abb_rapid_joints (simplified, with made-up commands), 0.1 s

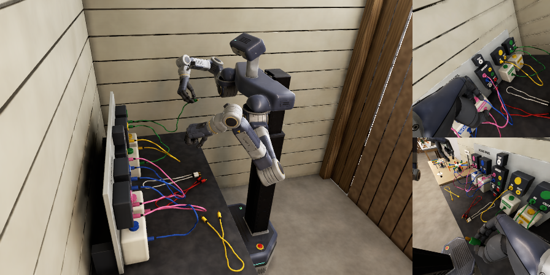R joints 87 100 -66 111 140 -85 9, 294 -203 346, -51 31 -80, 75 61 -24, 8, tips 15 33 124, 24 57 126, 7 56 125, -10 43 56, -22 42 51. L joints 79 76 -35 100 101 -98 -4, 406 340 387, 12 -25 -96, -88 43 -22, 12, tips 15 -28 124, 16 -66 125, 6 -44 75, -10 -40 66, -21 -39 59. Torso joints 600. Base. Camera 621 1329 1014, -22 -83 -51, -97 25 2
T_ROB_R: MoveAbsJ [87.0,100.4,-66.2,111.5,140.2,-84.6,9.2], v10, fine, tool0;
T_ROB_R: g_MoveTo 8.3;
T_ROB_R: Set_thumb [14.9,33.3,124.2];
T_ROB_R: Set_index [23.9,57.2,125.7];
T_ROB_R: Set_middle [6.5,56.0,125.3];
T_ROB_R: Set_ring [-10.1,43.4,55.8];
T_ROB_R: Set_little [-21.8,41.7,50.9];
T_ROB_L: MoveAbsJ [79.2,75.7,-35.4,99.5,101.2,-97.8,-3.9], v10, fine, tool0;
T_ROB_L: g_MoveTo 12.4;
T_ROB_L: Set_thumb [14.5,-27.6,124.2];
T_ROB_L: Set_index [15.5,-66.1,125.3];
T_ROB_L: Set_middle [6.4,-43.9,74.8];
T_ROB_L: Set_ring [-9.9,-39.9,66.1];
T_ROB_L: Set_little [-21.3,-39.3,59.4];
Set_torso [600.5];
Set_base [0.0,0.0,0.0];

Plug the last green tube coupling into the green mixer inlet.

T_ROB_R: MoveAbsJ [86.9,102.4,-65.8,108.5,143.3,-87.3,10.3], v150, fine, tool0;
T_ROB_R: g_MoveTo 0.0;
T_ROB_R: Set_thumb [17.0,55.2,116.2];
T_ROB_R: Set_index [21.5,45.3,121.3];
T_ROB_R: Set_middle [5.6,46.0,120.3];
T_ROB_R: Set_ring [-10.2,43.7,55.6];
T_ROB_R: Set_little [-21.5,41.6,50.9];
T_ROB_L: MoveAbsJ [79.2,75.9,-35.4,99.4,101.3,-97.8,-3.9], v10, fine, tool0;
T_ROB_L: g_MoveTo 12.3;
T_ROB_L: Set_thumb [14.7,-28.0,124.2];
T_ROB_L: Set_index [15.4,-66.1,125.3];
T_ROB_L: Set_middle [6.3,-43.9,74.7];
T_ROB_L: Set_ring [-10.0,-39.9,65.5];
T_ROB_L: Set_little [-20.7,-39.3,58.6];
Set_torso [599.4];
Set_base [0.2,0.1,0.0];
